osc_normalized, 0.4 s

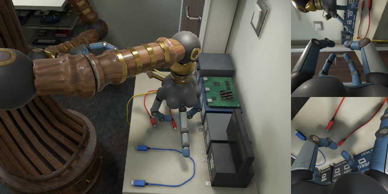R 754 -106 38, 0 0 -100, 90 44 -1, 23, tips 0 -21 163, 145 0 159, 0 21 163, -145 0 159. L 512 -7 137, 96 27 -3, 16 -69 -71, 47, tips 0 33 178, 33 0 179, 0 -33 179, -33 0 179. Camera 834 -668 679, -23 69 -69, 95 31 0

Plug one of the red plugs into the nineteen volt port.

[0.007, -0.004, -0.182, 0.003, -0.007, 0.033, 0.76, 0.000, 0.000, 0.000, 0.000, 0.000, 0.000, 0.000, 0.000, 0.000, 0.000, 0.000, 0.000, 0.000, 0.000, 0.000, 0.000, 0.000, 0.000, 0.51, 0.000, 0.000, 0.000, 0.000, 0.000, 0.000, 0.000, 0.000, 0.000, 0.000, 0.000, 0.000]
